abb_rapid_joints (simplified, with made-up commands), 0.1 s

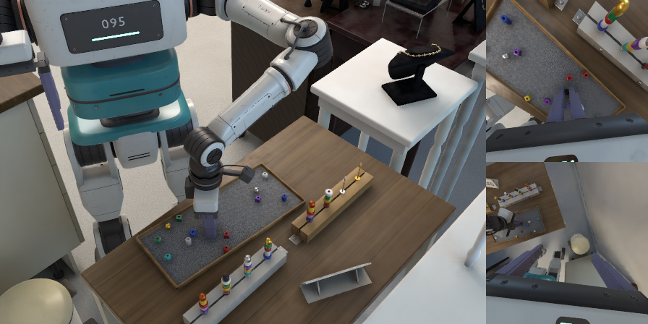R joints 142 36 -114 89 -50 100 -132, 426 -200 384, 0 0 -100, 0 -100 0, 128. L joints 93 27 -112 97 -90 70 141, 453 112 19, 0 0 -100, 95 -31 0, 12. Torso joints 390. Camera 1153 -35 966, -66 21 -72, 30 95 0
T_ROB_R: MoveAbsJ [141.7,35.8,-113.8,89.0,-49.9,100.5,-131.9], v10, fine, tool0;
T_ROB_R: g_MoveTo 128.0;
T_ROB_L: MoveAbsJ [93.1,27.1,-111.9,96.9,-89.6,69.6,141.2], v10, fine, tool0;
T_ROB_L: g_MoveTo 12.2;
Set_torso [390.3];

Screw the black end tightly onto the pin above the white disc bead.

T_ROB_R: MoveAbsJ [141.7,35.9,-113.7,89.0,-49.9,100.5,-131.9], v10, fine, tool0;
T_ROB_L: MoveAbsJ [94.1,27.5,-111.3,97.5,-88.8,70.6,141.3], v40, fine, tool0;
T_ROB_L: g_MoveTo 7.7;
